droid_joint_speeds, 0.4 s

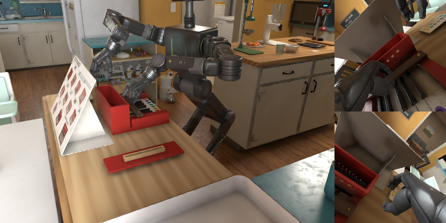R joints 117 21 -106 94 73 -79 90, 555 -63 1023, 0 0 -100, 97 -26 0, 44, tips 15 17 124, 23 76 126, 6 76 125, -10 40 66, -21 39 60. L joints 90 50 -89 114 52 -59 55, 523 143 939, 12 -5 -99, -94 32 -13, 22, tips 19 -47 121, 21 -84 126, 4 -83 126, -10 -40 66, -21 -39 60. Torso joints 263. Base. Camera 1158 1079 1416, -61 -67 -42, -74 67 1

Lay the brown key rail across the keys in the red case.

[0.00, 0.00, 0.00, 0.00, 0.00, 0.00, 0.00, 0.54, 0.000, 0.000, 0.000, 0.000, 0.000, 0.000, 0.000, 0.000, 0.000, 0.000, 0.000, 0.000, 0.000, 0.000, 0.000, -0.01, 0.00, 0.00, 0.00, -0.01, 0.01, 0.00, 0.92, 0.000, 0.000, 0.000, 0.000, 0.000, 0.000, 0.000, 0.000, 0.000, 0.000, 0.000, 0.000, 0.000, 0.000, 0.000, 0.000, 0.000, 0.000, 0.000]
